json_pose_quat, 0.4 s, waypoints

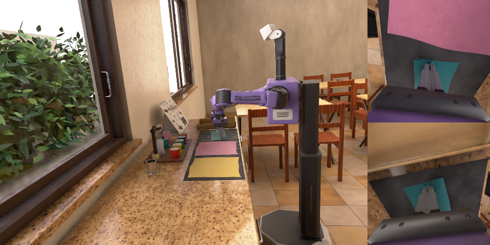R 506 -171 28, -1 0 -100, -99 -17 1, 2. L 443 25 29, 0 0 -100, 99 17 0, 3. Base. Camera 77 1702 543, 34 -91 -23, -94 -33 -10
{"right": {"position": [0.506, -0.171, 0.028], "rotation": [0.002, 0.765, -0.644, -0.002], "gripper": 0.002}, "left": {"position": [0.443, 0.025, 0.029], "rotation": [0.001, -0.643, -0.766, 0.000], "gripper": 0.003}, "base": [0.000, 0.000, 0.000]}

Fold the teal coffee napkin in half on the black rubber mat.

{"right": {"position": [0.509, -0.171, 0.024], "rotation": [0.001, 0.765, -0.644, -0.001]}, "left": {"position": [0.445, 0.026, 0.025], "rotation": [0.001, -0.643, -0.766, -0.001], "gripper": 0.006}}
